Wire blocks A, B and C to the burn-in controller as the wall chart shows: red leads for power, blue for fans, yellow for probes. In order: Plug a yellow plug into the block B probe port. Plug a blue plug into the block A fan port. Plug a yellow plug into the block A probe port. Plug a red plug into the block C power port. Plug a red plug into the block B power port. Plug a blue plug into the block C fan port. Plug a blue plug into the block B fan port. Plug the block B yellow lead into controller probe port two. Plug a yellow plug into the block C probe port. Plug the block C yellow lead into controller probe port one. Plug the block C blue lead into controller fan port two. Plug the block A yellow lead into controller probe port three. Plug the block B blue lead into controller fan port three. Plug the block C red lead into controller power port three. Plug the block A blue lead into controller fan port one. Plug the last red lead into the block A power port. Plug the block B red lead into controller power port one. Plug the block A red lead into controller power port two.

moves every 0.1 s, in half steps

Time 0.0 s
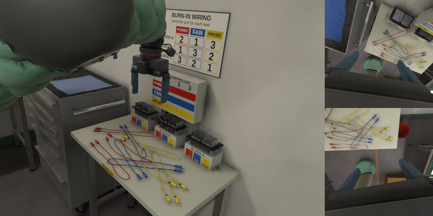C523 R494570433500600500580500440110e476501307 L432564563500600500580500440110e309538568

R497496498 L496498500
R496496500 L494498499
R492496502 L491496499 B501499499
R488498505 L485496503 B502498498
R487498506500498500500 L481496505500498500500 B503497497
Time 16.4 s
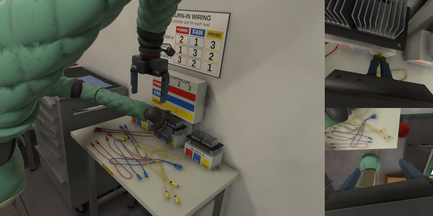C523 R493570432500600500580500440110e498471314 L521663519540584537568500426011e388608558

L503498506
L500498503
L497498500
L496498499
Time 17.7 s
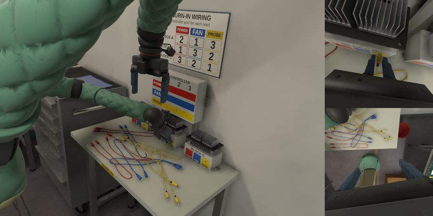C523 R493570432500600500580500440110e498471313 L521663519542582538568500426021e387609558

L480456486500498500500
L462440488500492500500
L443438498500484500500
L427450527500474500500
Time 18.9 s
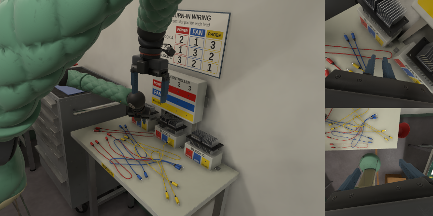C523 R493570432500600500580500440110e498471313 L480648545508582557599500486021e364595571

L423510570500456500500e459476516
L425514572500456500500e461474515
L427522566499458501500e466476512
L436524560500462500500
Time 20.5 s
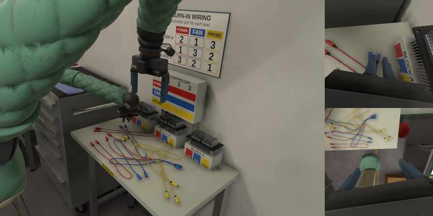C523 R493570433500600500580500440110e498471313 L457660568481582554594500534021e349591575

hold
L497512503
L497528509499498501500
L497536509
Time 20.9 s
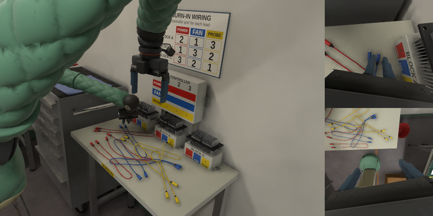C523 R493570432500600500580500440110e498471313 L456664569479582553594501535021e349593575

L499532504499500499500
L497526500
L497518500
L499508499
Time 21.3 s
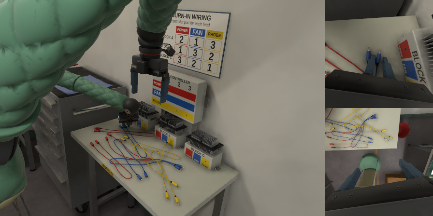C523 R493570432500600500580500440110e498471313 L456670570480583553594500535021e349595575

hold
hold
L499498499500500500480
hold
hold
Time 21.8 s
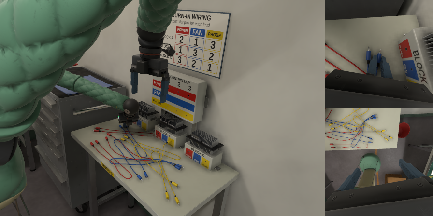C523 R493570432500600500580500440110e498471313 L456670569480583553594500535011e349596574

hold
hold
hold
L499476499500504500500
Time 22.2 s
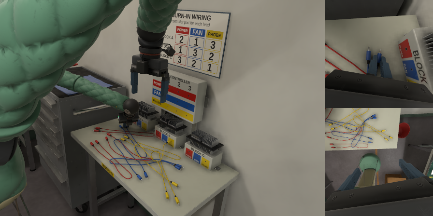C523 R493570432500600500580500440110e498471313 L456670569480583553594500535011e349596574

L500458497500510500500
L506458494500524500500
L508470491500540500500
L510478490500550500500
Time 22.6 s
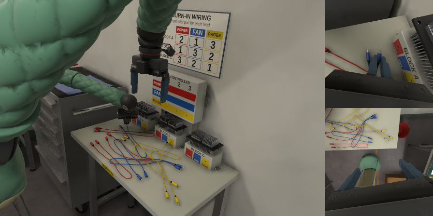C523 R493570432500600500580500440110e498471313 L458663568489583555598501518011e346591576

L513482490500554500500
L513488490500552500500
L514490488499552499500
L514492488499554499500
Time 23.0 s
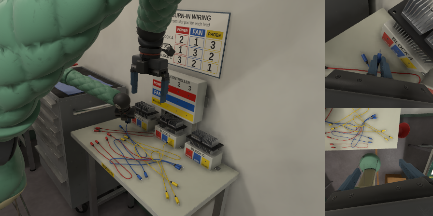C523 R493570433500600500580500440110e498471313 L461660566511583555598501479011e339586578

L514494488501552499500
L514496488501552499500
L515498487499550499500
L515502490499548499500
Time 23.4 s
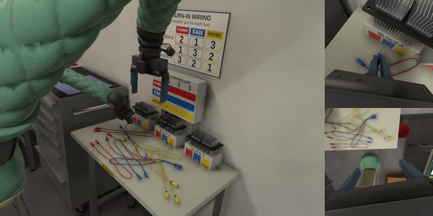C523 R493570433500600500580500440110e498471313 L464660564531583547583500444011e331584578

L515506493500542500500
L516510498500528500500
L511510503500518500500
L507506501
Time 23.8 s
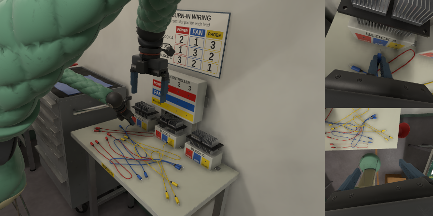C523 R493570433500600500580500440110e498471313 L468662563541583538568500426011e329583578

L503500500500504500500
L499498499
hold
hold
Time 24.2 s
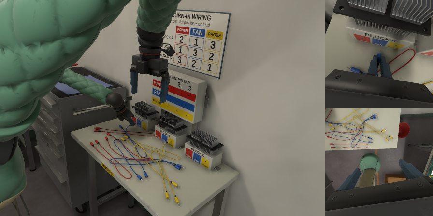C523 R493570433500600500580500440110e498471313 L468663564542583538566500425011e328583578

hold
L500498508
L502498518
L505496518
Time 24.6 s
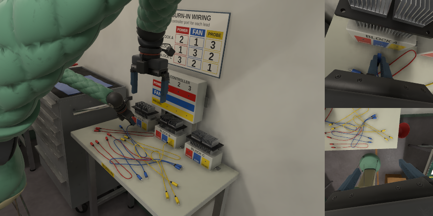C523 R493570433500600500580500440110e498471313 L468663566542583538566500425011e328583578

L510496513e516494501
L513496510
L511496508
L510496507
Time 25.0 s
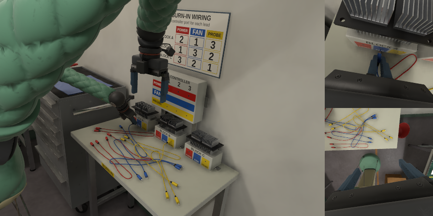C523 R493570433500600500580500440110e498471313 L471663569542583538566500425011e330582579

L510496507
L510496510
L513496513
L514498514
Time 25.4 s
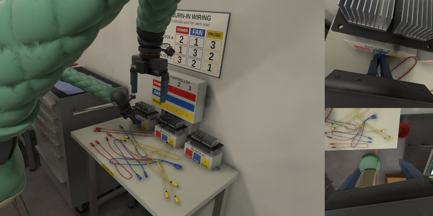C523 R493569433500600500580500440110e498471313 L472663570541583537566500425011e332582578

L516496515
L514498514
hold
hold
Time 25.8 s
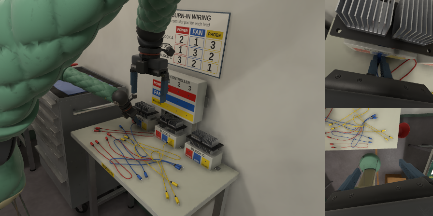C523 R493569432500600500580500440110e498471314 L473663571541584537566500425011e333582578

hold
L504498504
L500498500
L499498499
L497498497
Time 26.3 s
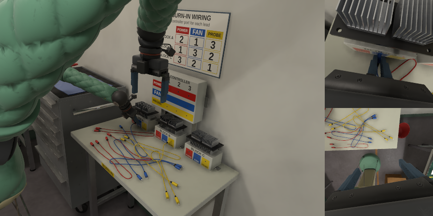C523 R493570433500600500580500440110e498471313 L473663571541583538566501425011e332582578

hold
hold
L499498499499500499510
hold
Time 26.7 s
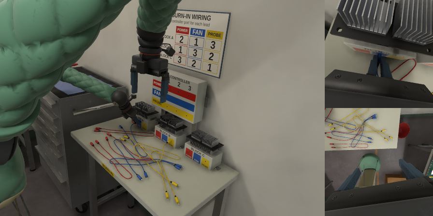C523 R493569433500600500580500440110e498471313 L473663571542583537566500425011e332582579

hold
hold
hold
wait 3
L491476492
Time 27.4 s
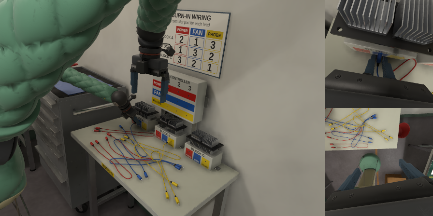C523 R493570433500600500580500440110e498471313 L473663571542583537566500425021e332582578

L481454482500498500500
L474446469500488500500
L473450459500474500500
L477466458501458501500
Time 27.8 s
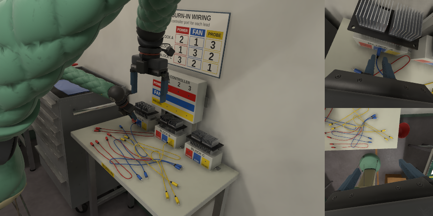C523 R493569433500600500580500440110e498471313 L469653565539583541573499432021e330579579

L485486461501448501500
L489496459500444500500e573518493
L488498461500444500500e572518492
L487498459501444501500e575522489
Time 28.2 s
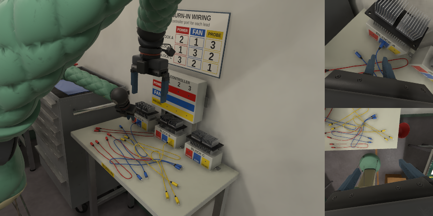C523 R493570433500600500580500440110e498471313 L466652557520583553594499465021e341582578

L487500459501444501500e575528486
L488500461501444501500e571530485
L488502458500442500500e569528483
L488504458500444500500e572506483
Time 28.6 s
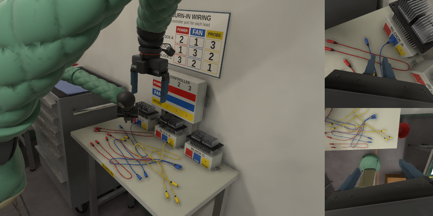C523 R493569432500600500580500440110e498471313 L463652549497582556600500506021e354587575

L488504458501444501500e576482485
L490504459501444501500e572470486
L489506456500444500500e568470485
L489506456500446500500e563468484
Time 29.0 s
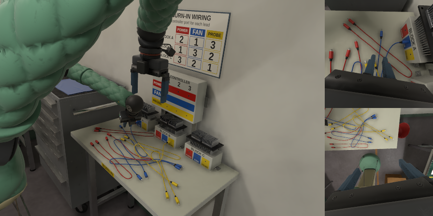C523 R493570432500600500580500440110e498471313 L461654540474582551589500546021e368581573

L489510456500446500500e562468482
L490514459500450500500e551468485
L491514466500456500500e545470485
L494514475500468500500e534478488
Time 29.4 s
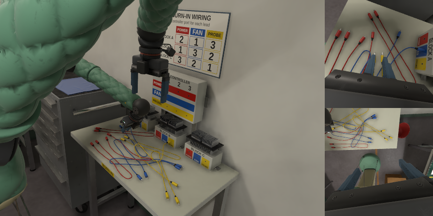C523 R493570432500600500580500440110e498471313 L460657531457582539566499575021e379573570

L496516485499480501500e527488490
L497510492499488499500e518492493
L497504497e514490494
Le510494496
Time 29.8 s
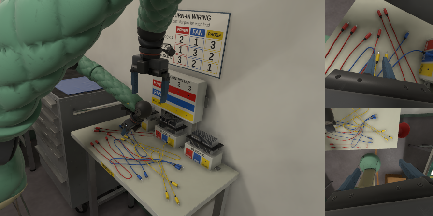C523 R493570432500600500580500440110e498470313 L460660529453582534558500581021e382570568

hold
hold
hold
hold
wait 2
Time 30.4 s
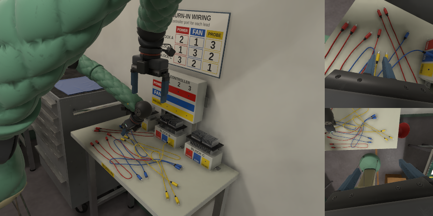C523 R493570432500600500580500440110e498470313 L460660529453582534558500581021e382569568

hold
hold
L493512504e514490494
L487528507e518482493
L490534507e514496494
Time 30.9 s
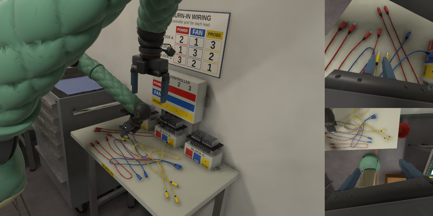C523 R493570432500600500580500440110e498470313 L458664530453582534558500581021e383566568

L493532504500502500500
L494526503
L494520500
L497508500
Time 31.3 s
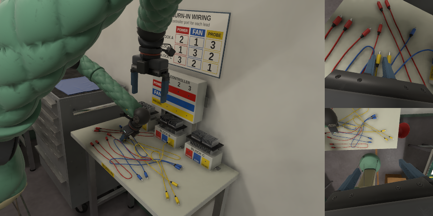C523 R493570432500600500580500440110e498471313 L458670531453582534559500581021e384569568

hold
L497500500500500500480
hold
hold
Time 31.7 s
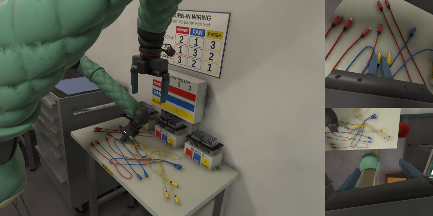C523 R493570432500600500580500440110e498471313 L458670531453582534559500581011e384569567

hold
hold
hold
hold
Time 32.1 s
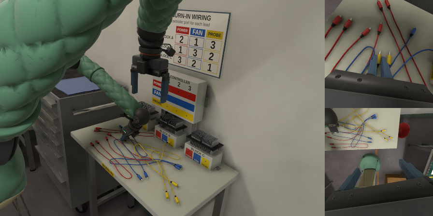C523 R493570432500600500580500440110e498471313 L458670531453582534559500581011e384569567

L499478501500504500500
L502460507500512500500
L507460515499530499500
L510470524500548500500
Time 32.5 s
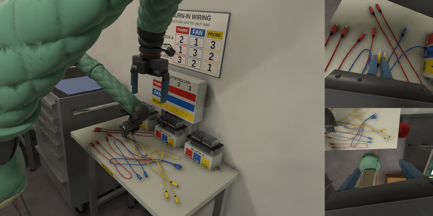C523 R493570432500600500580500440110e498471313 L459664533459582541571500570011e383565568

L512478528500556500500
L515486528500556500500
L516490527500556500500
L517490528500558500500e487472504
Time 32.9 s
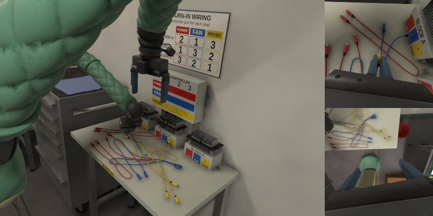C523 R493570432500600500580500440110e498471313 L463661539479582554594501535011e380558569

L516490527499558499500e480470506
L517490525499558499500
L516494524501558499500
L519492524501558499500
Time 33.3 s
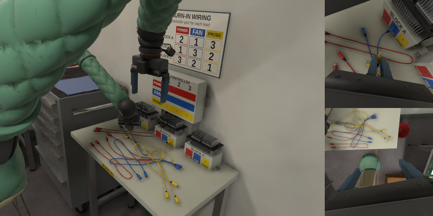C523 R493570432500600500580500440110e498470313 L467660544504582558600501492011e374551571

L519496524499556499500
L519498524499556499500
L519500524499558499500
L519500524500558500500e454506513
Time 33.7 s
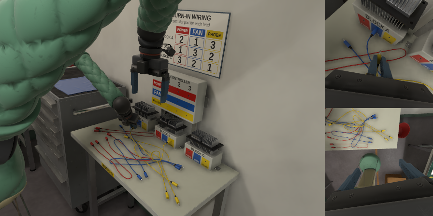C523 R493570432500600500580500440110e498470313 L472660550527582550588500452011e364548574

L519502524500554500500e448526516
L519504521499546499500e456524513
L516508518499532499500
L512510514500522500500
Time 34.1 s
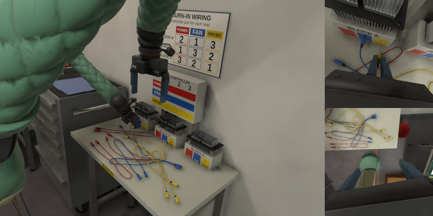C523 R493570433500600500580500440110e498470313 L476662554541582540569500428011e355551576

L507506507
L503502503500504500500
hold
hold
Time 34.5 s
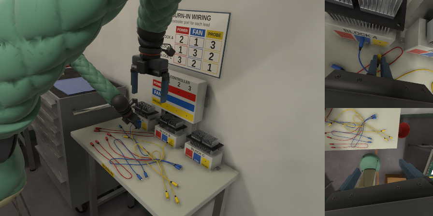C523 R493570432500600500580500440110e498470313 L477663555542582538567501426011e355551576

L497496497
hold
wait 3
L499498499
hold
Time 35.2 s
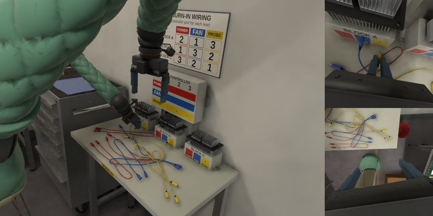C523 R493570432500600500580500440110e498470313 L477663555542582538567500426011e355551576

hold
L499496499
hold
L500496503
L502498513e499518501
L505498518e494526503
L507498518e497528503
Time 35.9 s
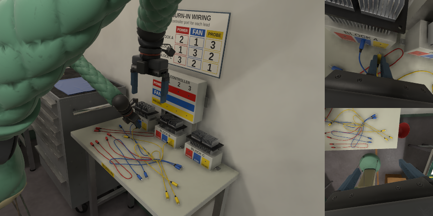C523 R493570432500600500580500440110e498470313 L477663557542582538567501426011e353553577

L510494515e504518501
L509498511e513514498
L510498510
L510496510
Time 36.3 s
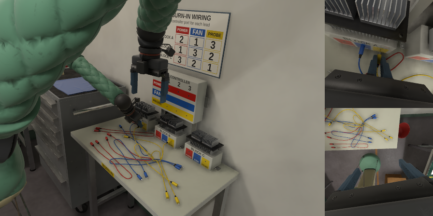C523 R493570433500600500580500440110e498470313 L480663560542582538567500426011e353556577

L510494510
L510496510
L513496513
L514496514
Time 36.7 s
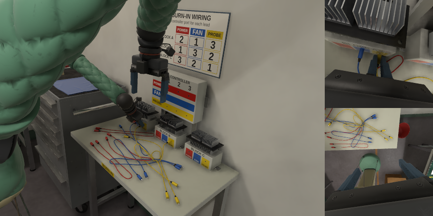C523 R493569432500600500580500440110e498470314 L482663561541583538567500426011e355555577

L514496514
hold
L507496507501500496500
hold
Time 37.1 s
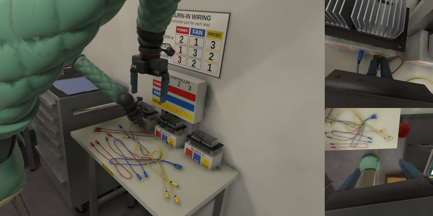C523 R493570432500600500580500440110e499470314 L483663562541583537567500426011e355555577

hold
L504496504
L500496500
L499496499
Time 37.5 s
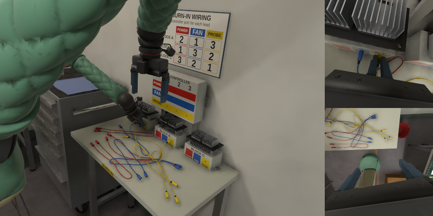C523 R493570433500600500580500440110e499470314 L483663562542583537567500426011e355556577

L497496497
hold
hold
L499496499500500500510
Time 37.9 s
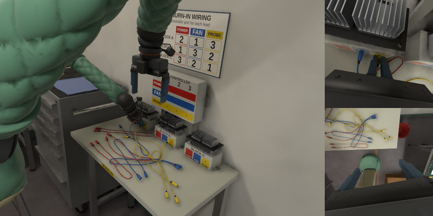C523 R493570433500600500580500440110e498470313 L483663562542582538567500426011e354556577

L499496499500500500509
hold
hold
L499498499
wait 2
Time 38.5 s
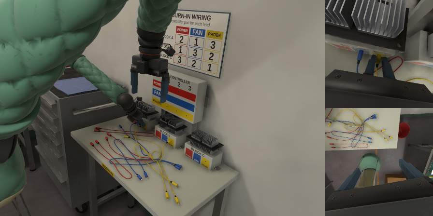C523 R493570432500600500580500440110e498470313 L483663562542582538567500426020e354556577

hold
L490478493
L480458483
L464444471500490500500e486474500
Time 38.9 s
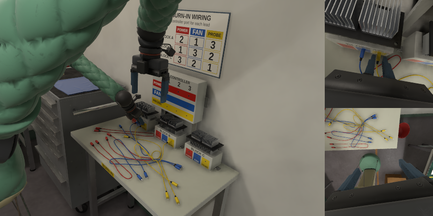C523 R493570433500600500580500440110e498470313 L480657560542582538568500426020e352554577

L450446460500480500500e490476499
L440458456500466500500
L436478457500452500500
L436494457501446501500
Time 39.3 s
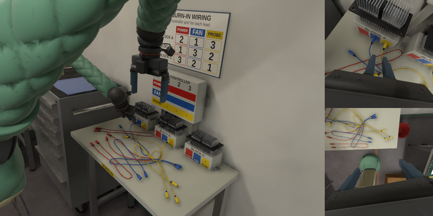C523 R493569432500600500580500440110e498470313 L467650551530582548585499448020e349550577

L440500458501448501500
L440502458500448500500
L439504457500446500500e535518495
L439504457501446501500
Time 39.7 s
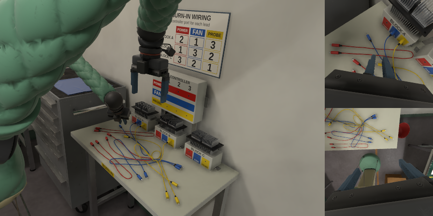C523 R493569433500600500580500440110e498470313 L455651542510582556599499484020e354554577

L437508456501446501500
L439514454500446500500
L441516457500448500500
L446520461500452503500
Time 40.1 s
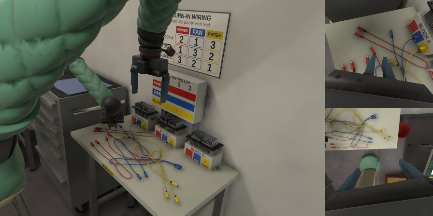C523 R493570432500600500580500440110e498470314 L442654533488582556597499522020e359560576

L454522467500458503500
L469524475500472500500
L480524486500484500500
L489514492500492500500
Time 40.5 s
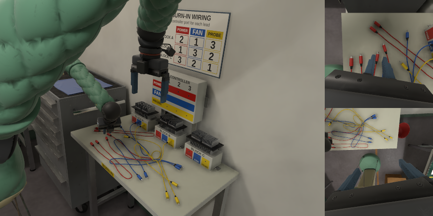C523 R493570432500600500580500440110e498470313 L436659529477582553592500540020e360567576

L494504497
hold
hold
hold
L496514504
